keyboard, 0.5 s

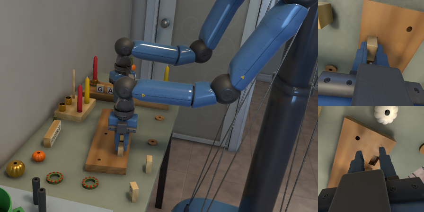R -83 702 1393, 0 100 0, 82 0 58, 33. L -53 737 1099, 0 100 0, -100 0 1, 19. Base. Camera 803, 5 46 89, 99 -11 0

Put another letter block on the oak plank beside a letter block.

L> f3 z14
